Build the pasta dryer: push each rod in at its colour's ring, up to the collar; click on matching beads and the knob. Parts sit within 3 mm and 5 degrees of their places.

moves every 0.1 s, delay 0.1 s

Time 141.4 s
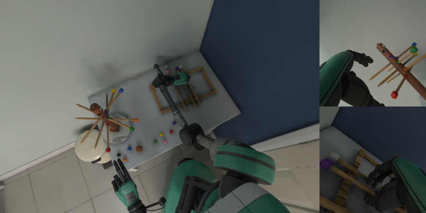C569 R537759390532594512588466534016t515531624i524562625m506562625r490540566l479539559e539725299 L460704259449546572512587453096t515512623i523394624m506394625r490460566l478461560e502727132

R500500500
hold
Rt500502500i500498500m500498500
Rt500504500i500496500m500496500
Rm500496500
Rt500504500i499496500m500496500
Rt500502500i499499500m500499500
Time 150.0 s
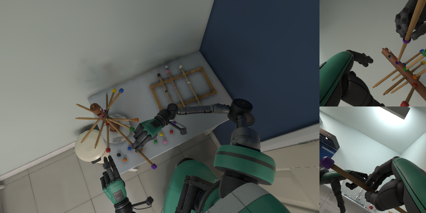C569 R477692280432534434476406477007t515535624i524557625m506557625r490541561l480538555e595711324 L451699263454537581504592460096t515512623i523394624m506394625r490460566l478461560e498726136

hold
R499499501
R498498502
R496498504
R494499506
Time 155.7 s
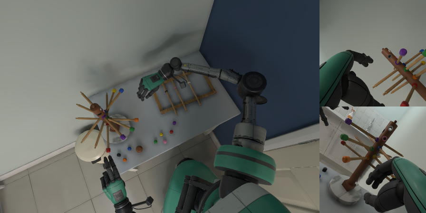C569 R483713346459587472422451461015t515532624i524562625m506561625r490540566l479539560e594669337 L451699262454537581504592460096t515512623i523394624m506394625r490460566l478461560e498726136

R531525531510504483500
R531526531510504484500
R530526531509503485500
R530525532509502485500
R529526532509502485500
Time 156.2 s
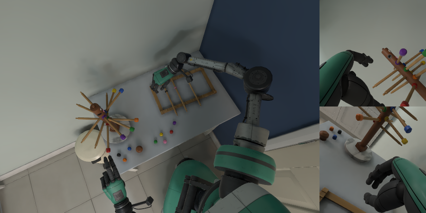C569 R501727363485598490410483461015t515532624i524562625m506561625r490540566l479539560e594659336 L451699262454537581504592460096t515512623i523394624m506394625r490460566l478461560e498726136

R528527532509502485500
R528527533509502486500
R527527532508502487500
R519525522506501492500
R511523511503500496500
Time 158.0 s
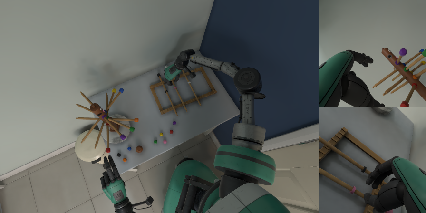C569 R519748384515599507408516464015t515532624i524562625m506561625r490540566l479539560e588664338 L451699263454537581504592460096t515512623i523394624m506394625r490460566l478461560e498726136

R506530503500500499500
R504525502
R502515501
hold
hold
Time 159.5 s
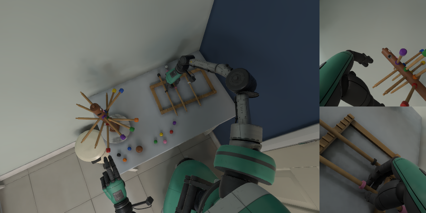C569 R521760385515599508408517464007t515536624i523558625m506558625r490540563l479539557e582666339 L451699263454537581504592460096t515512623i523394624m506394625r490460566l478461560e498726136

Rr500501498
Rl500501499
Rl501499500
Rl501499500
hold
hold
Rl501500499
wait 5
R501496500
R501489500
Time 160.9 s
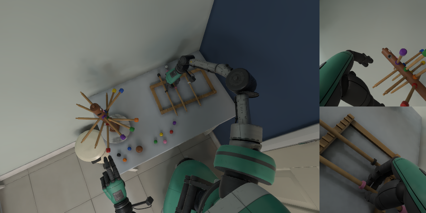C569 R521760385515599508408517464007t515536624i524558625m507558625r490541561l480539555e582666339 L451699263454537581504592460096t515512623i523394624m506394625r490460566l478461560e498726136

R500477500
R500470500
R499479499e513502498
R500492499
hold
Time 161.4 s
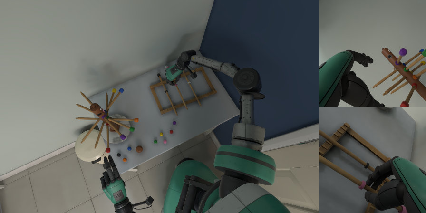C569 R521750385515599508408517465007t515535624i524558625m507557625r490541561l480539555e588666338 L451699262454537581503592460096t515512623i523394624m506394625r490460566l478461560e498726136

hold
hold
Re493490500
Re487481500
Re482476499
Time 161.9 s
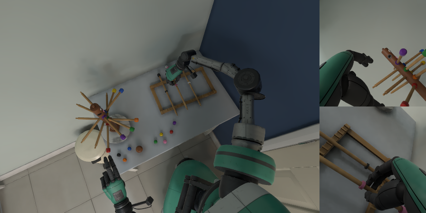C569 R521750385515599507408517464007t515535624i524558625m507557625r490541561l480539555e588665338 L451699263454537581504592460096t515512623i523394624m506394625r490460566l478461560e498726136

Re479478499
R499499500e480481498
Re479482497
Re478485497
Re478487496
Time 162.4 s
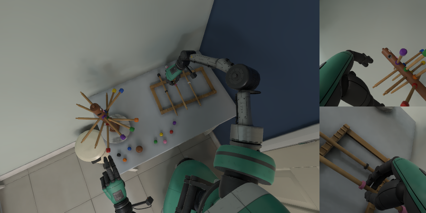C569 R521750385516598508408517465007t515535624i524558625m507557625r490541561l480539555e577654338 L451699263454537581504592460096t515512623i523394624m506394625r490460566l478461560e498726136

Re476488495
R499499500500500501500e473488494
Re474491494
Re479495495
hold
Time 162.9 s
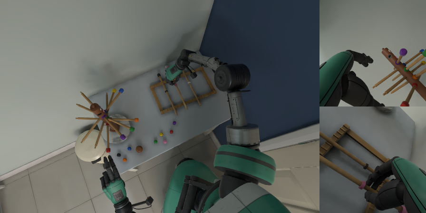C569 R521750385515599508408517464007t515535624i524558625m507557625r490541561l480539555e564647335 L451699263454537581503592460096t515512623i523394624m506394625r490460566l478461560e498726136

hold
hold
R493492498501506504500
R484485497503513508500
R481480495504516510500
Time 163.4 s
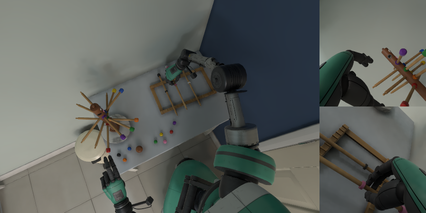C569 R520749385514599508407515467007t515535624i524558625m507557625r490541561l480539555e563646334 L451699263454537581504592460096t515512623i523394624m506394625r490460566l478461560e498726136

R482480494504516511500
R482480492503516511500
R482480490503516510500
R483479488503516510500
R483477486504516511500
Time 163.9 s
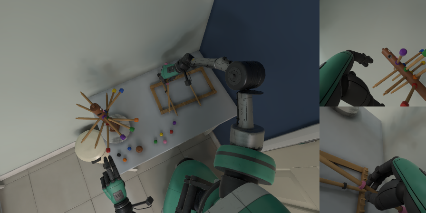C569 R510739382498599512400498497007t515535624i524558625m507557625r490541561l480539555e573635330 L451699263454537581504592460096t515512623i523394624m506394625r490460566l478461560e498726136

R484476485504516511500
R484475484503515511500
R484474482502515510500
R484473480502516510500
R485471478503516510500
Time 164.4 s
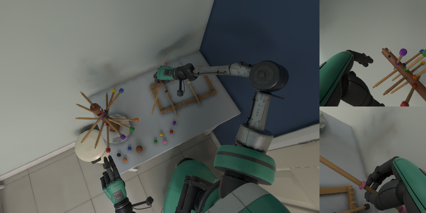C569 R501726374483596521406478525007t515535624i524558625m507557625r490541561l480539555e592634328 L451699263454537581503592460096t515512623i523394624m506394625r490460566l478461560e498726136

R485468477503516510500
R484465478502516511500
R484464478501517511500
R485462477501517510500
R485459477501517509500
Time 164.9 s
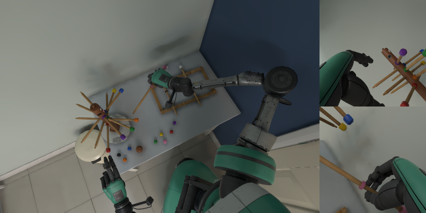C569 R493709362473591531423460550007t515535624i524558625m507557625r490541561l480539555e605647329 L451699262454537581503592460096t515512623i523394624m506394625r490460566l478461560e498726136

R484456479500517509500
R483456481499516508500
R482469483499511506500
R484484487500507503500e460572513
R490495493e473554506
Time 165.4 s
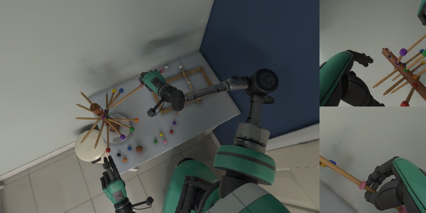C569 R484688351469587538446450568007t515535624i524558625m507557625r490541561l480539555e596665337 L451699262454537581504592460096t515512623i523394624m506394625r490460566l478461560e498726136

R497500498e489523501
Re498504500
R500499500500500500500
hold
R500501500
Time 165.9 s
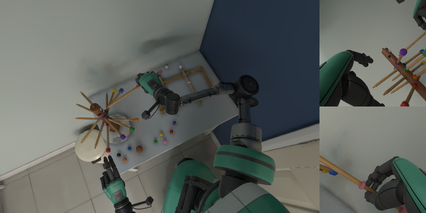C569 R481686349469587539449450570007t515535624i524558625m507557625r490541561l480539555e588679338 L451699262454537581503592460096t515512623i523394624m506394625r490460566l478461560e498726136

hold
hold
R499498499
R498497498501500499500
R495498496
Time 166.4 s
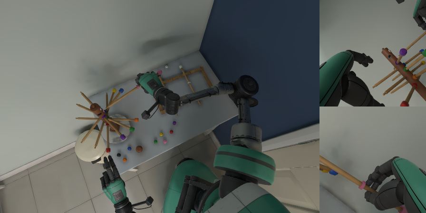C569 R481686349469587539448450570007t515535624i524558625m507557625r490541561l480539555e588680338 L451699262454537581504592460096t515512623i523394624m506394625r490460566l478461560e498726136

R492499494
R491500493
R491499493
R491499493
R492500494
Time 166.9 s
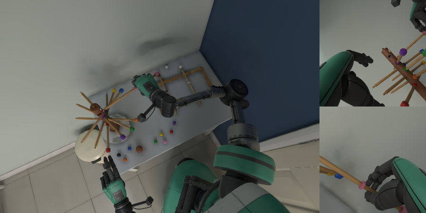C569 R477686346470587540448450569007t515535624i524558625m507557625r490541561l480539555e580688338 L451699263454537581504592460096t515512623i523394624m506394625r490460566l478461560e498726136

R495500496
hold
hold
hold
hold
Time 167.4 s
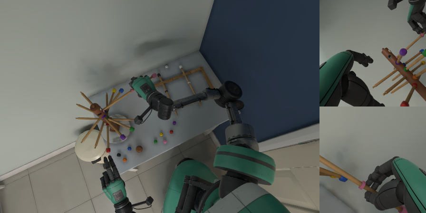C569 R475686344470587540448450569007t515535624i524558625m507557625r490541561l480539555e576690337 L451699263454537581504592460096t515512623i523394624m506394625r490460566l478461560e498726136

R490500493
R480500485
R474500481
R474500481
R476500481
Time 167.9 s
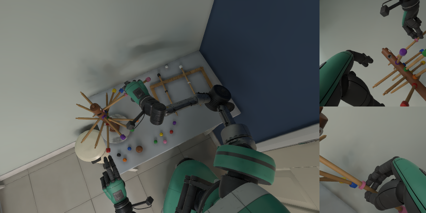C569 R467686339470587540448450569007t515535624i524558625m507557625r490541561l480539555e566695335 L451699263454537581504592460096t515512623i523394624m506394625r490460566l478461560e498726136

R476500481
R476500481
R475500481e471500488
R475500481
R476499482
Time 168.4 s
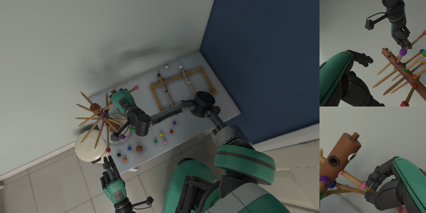C569 R454686329470587540448450570007t515535624i524558625m507557625r490541561l480539555e549698329 L451699263454537581504592460096t515512623i523394624m506394625r490460566l478461560e498726136

R480500485
R485500488
R492500493
hold
hold
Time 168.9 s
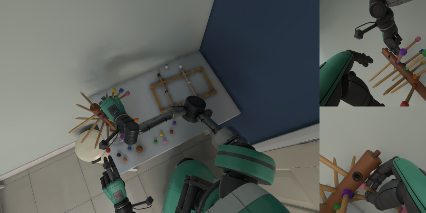C569 R445686323470587540448450569007t515535624i524558625m507557625r490541561l480539555e538698323 L451699262454537581504592460096t515512623i523394624m506394625r490460566l478461560e498726136

hold
hold
hold
Rt500503499m500498499
Rt500501500i500499500m500499500
